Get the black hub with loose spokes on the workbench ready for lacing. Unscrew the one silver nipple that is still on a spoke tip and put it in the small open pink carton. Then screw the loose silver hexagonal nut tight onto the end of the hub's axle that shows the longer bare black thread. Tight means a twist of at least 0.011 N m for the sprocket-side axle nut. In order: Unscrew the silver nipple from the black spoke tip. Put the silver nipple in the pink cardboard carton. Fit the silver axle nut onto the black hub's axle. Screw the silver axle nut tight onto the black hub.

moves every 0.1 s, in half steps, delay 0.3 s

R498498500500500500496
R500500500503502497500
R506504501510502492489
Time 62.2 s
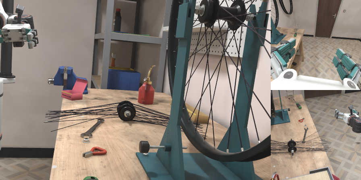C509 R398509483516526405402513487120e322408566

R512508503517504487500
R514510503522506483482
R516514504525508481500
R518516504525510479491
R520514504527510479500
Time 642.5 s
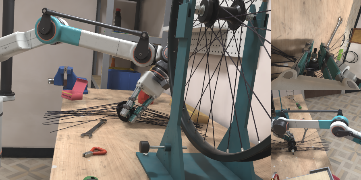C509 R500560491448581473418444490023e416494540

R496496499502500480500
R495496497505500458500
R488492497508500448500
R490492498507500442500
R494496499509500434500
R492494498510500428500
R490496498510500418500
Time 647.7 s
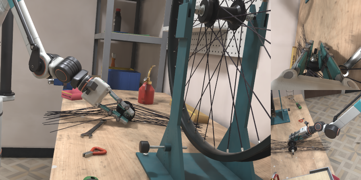C509 R497561490586549489450586494023e374448537

hold
hold
R498496500
R498496500497500514500
R500494500495498532500
R502492502494498556500
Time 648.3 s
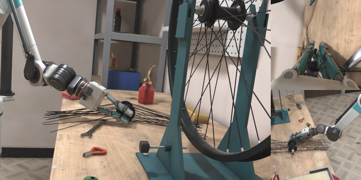C509 R496561490590542490458590496016e377451534

R503492503491500576500
R504492501488502590500
R506492501488502600500
R506492501489502594500
R506494501490500582500
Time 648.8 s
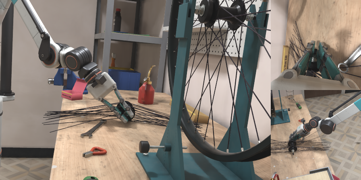C509 R497561490566574488425565491014e372446541

R505494503490500574500
R503496503491500566500
R503500503493500558500
R503500503494502552500
R502500502497500540500
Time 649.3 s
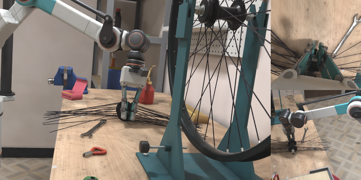C509 R499560490495598479401492488014e396464541

R500502502499500524510
R498500502500500510509
hold
hold
hold
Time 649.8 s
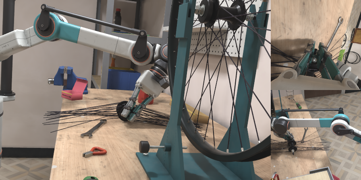C509 R500560491449582473417445490015e415493540

hold
hold
R497496497502500480500
R495496497505500458500
R490492498506500448500
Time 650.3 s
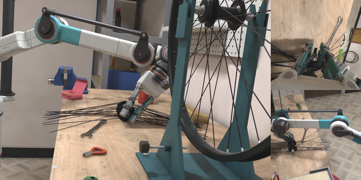C509 R500560491448581473417444490023e415494540

R492494498507500442500
R492496498509500434500
R490494498510500430500
R490494500510500420500
R490500498512500402500
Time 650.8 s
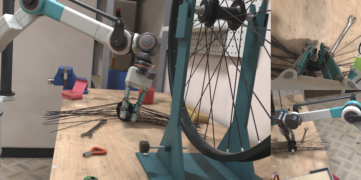C509 R499560491487597477402484488023e400468541

R488500497513500396500
R488498497514500403500
R492500498511500414500
R493500496506502436500
R495498497505502460477
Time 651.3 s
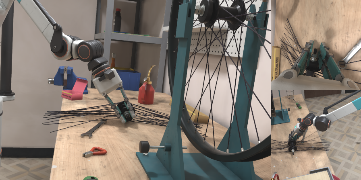C509 R497561490564575487423564491023e373446542

R496498501502500480500
hold
hold
R498496500
hold
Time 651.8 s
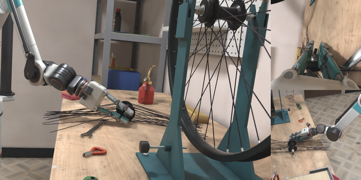C509 R496561490590542489457590495020e376451534

R498496500501500504500
R498494500498500520500
R500492500495500540500
R502492500494500564500
R504492501492500582500
R506492501489500596500
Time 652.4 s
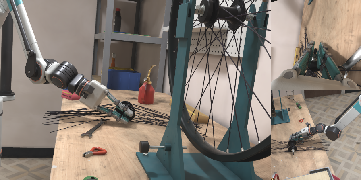C509 R496561490587548489451587494016e375449536

R506492501486500599500
R505494503488502590500
R505494503489502577500
R503496503490500570500
R503498503492502562500
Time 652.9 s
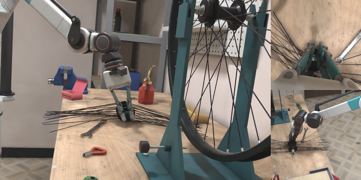C509 R498560490535592484406533488014e381451542

R504500501494502556500
R502500502495500548500
R500500502496500534510
R500500502498500518509
R498500500500500508500
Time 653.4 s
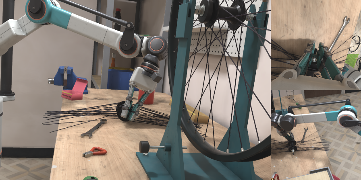C509 R500560491463589474409459489014e408480541

hold
R498498500
R498496502501500486500
R496496501504500466500
R492494498507500452500
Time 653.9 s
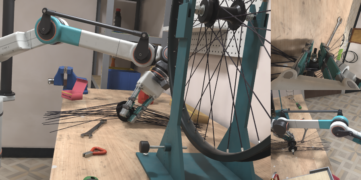C509 R500560491448581473418444490023e416495540

R492494498508500444500
R492496498508500436500
R492494500509500432500
R490494498510500426500
R490498498512500409500
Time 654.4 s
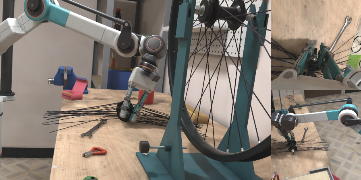C509 R499560491476594476404473489023e402471541

R490500498514500394500
R488498497512500400500
R490500498510500410500
R492500498508500428500
R495498497505502450477
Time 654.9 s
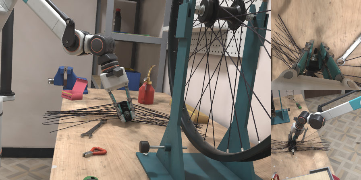C509 R498561491551585486414550490023e374447542

R496498499504500472500
R498498500502500490500
R496498499500500498500
hold
R498496500499500514500
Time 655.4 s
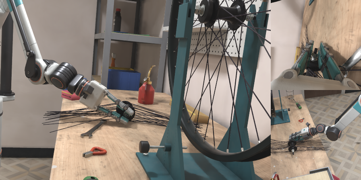C509 R496561490590543490457590495016e376450534

R500492500497500532500
R502492502494500556500
R502492502491500576500
R504492501490500590500
R506492501488500600500
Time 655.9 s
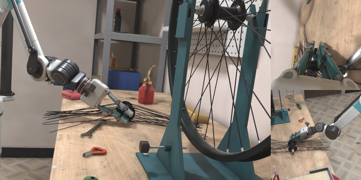C509 R497561490584553489447584493016e374448537

R506492501487502595500
R508494502488502581500
R505496503490502574500
R503498503493502566500
R503498503495500558500
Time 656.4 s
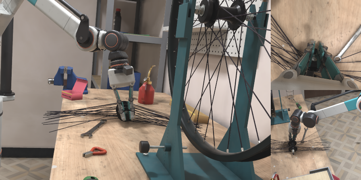C509 R498560491516597481402514488014e384453542

R502500500494500552500
R502500502495500540500
R500500502497500524510
R498500502498500510509
hold
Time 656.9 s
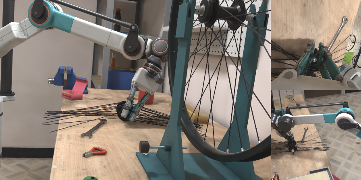C509 R500560491458587474412454489014e410484540

hold
hold
hold
hold
R495496497504500480500
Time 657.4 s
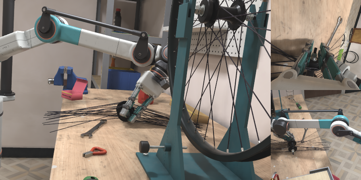C509 R500560491449581472417445490023e415493540

R493494494507500459500
R489492493508500444500
R493494496508500436500
R494494499509500434500
R492496500510500428500
R490498500509500422500
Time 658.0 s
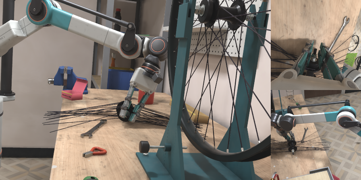C509 R499560490471593476406468489023e404474540

R490494498509502432500
R492494498506500454477
R496498499503500476500
hold
R498496500500500498500
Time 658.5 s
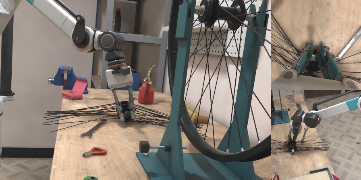C509 R498560490534593484406532489023e378449542

hold
R498496500500500510500
R500496500497500524500
R502496500496500538500
R502496500495500548500
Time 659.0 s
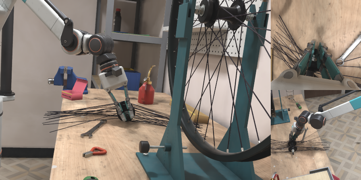C509 R497560490544589485410542489014e375447542

R502498500494500552500
R502498500492500552500
R502498500495500542500
R500500500495500530500
R498498500498500518500
